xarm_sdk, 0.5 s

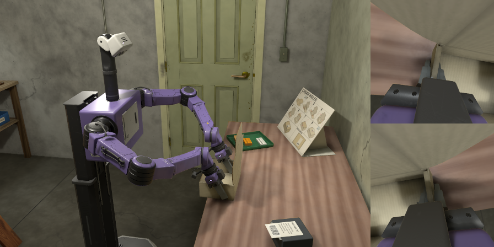R 588 -125 845, 48 -3 -87, -6 -100 1, 14. L 601 104 845, 49 -3 -87, -6 -100 0, 14. Base. Camera 720 -1456 1736, -20 90 -38, 98 21 -3
right.set_servo_cartesian([588.4, -125.4, 844.7, 179.5, -29.0, -3.0])
right.set_gripper_position(125)
left.set_servo_cartesian([601.3, 104.2, 845.1, -179.9, -29.2, -3.4])
left.set_gripper_position(124)
base.move(0.0, 0.0, 0.0)

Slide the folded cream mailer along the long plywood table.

right.set_servo_cartesian([588.6, -124.9, 847.3, 179.9, -30.2, -3.1])
right.set_gripper_position(81)
left.set_servo_cartesian([602.5, 103.9, 846.5, -180.1, -30.0, -3.3])
left.set_gripper_position(80)
